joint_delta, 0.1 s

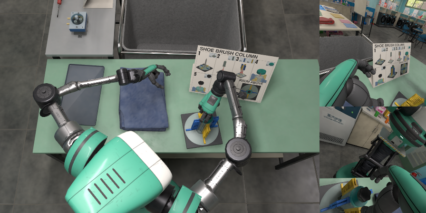R joints 101 18 -105 57 129 -111 -135, 479 -119 263, -1 0 -100, -100 9 1, 66, tips 15 6 125, 24 87 125, 6 87 125, -10 40 66, -22 39 60. L joints 81 74 -86 118 67 -27 83, 515 143 292, 13 -76 -63, -99 -17 0, 60, tips 15 -9 124, 24 -84 125, 6 -84 125, -10 -40 66, -22 -39 60. Torso joints 331. Base. Camera -36 -137 1531, 32 17 -93, 50 -86 1

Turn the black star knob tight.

R496499500499497503498499t500501500i500499500m500499500r500500500l500500500 L500500500499501501498501t500501500m500499500l500500500 B500500500
